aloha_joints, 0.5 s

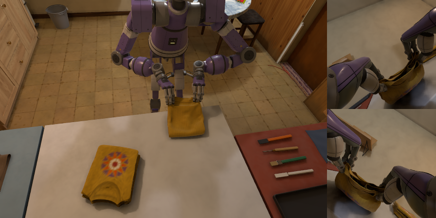R joints 19 30 -45 129 -60 -44 70, 439 -47 893, 77 14 -62, 61 14 78, 2, tips 15 34 125, 21 51 126, 3 51 126, -13 47 122. L joints 62 51 -94 132 -58 -76 98, 431 83 895, 77 -14 -63, -61 14 -78, 3, tips 15 -34 126, 21 -51 126, 3 -52 126, -13 -47 122. Torso joints 421. Base. Camera 1105 -203 1695, -61 10 -79, 10 99 5
[1.089, 0.898, -1.642, 2.311, -1.009, -1.327, 1.707, 0.03, 0.015, -0.034, 0.126, 0.021, -0.051, 0.126, 0.003, -0.052, 0.126, -0.013, -0.047, 0.122, 0.339, 0.520, -0.778, 2.254, -1.043, -0.768, 1.224, 0.02, 0.015, 0.034, 0.125, 0.021, 0.051, 0.126, 0.003, 0.051, 0.126, -0.013, 0.047, 0.122, 0.421, 0.000, 0.000, 0.000]

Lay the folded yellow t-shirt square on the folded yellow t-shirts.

[1.268, 0.910, -1.525, 2.439, -0.525, -1.326, 1.539, 0.00, 0.020, -0.072, 0.109, 0.019, -0.030, 0.116, 0.004, -0.042, 0.120, -0.013, -0.047, 0.122, 0.564, 0.535, -0.761, 2.379, -0.503, -1.037, 0.912, 0.00, 0.019, 0.068, 0.109, 0.019, 0.030, 0.115, 0.005, 0.041, 0.120, -0.013, 0.046, 0.122, 0.420, 0.000, 0.000, 0.000]
